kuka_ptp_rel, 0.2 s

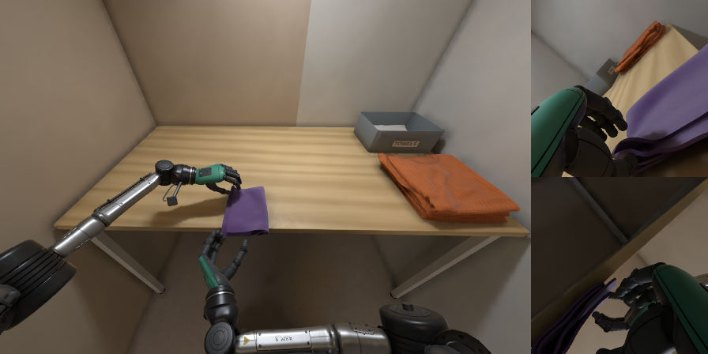R joints 35 12 -92 104 -53 -79 -17, 396 94 40, 93 -37 1, 35 89 -29, 66, tips 15 6 124, 21 87 125, 4 88 125, -12 87 122, -27 86 110. L joints 54 37 -50 63 126 -59 -94, 595 120 47, 23 -51 -83, -9 84 -54, 30, tips 15 -24 124, 21 -70 125, 4 -69 125, -12 -70 122, -28 -71 109. Torso joints 246. Base. Head 0 34. Camera 142 0 506, 75 0 -66, 0 -100 0

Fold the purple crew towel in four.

R: PTP_REL {A1 -0.54, A2 0.60, A3 -0.20, A4 0.04, A5 -2.94, A6 0.28, A7 8.24}
L: PTP_REL {A1 0.01, A2 1.07, A3 0.42, A4 0.75, A5 0.25, A6 -0.59, A7 0.39}
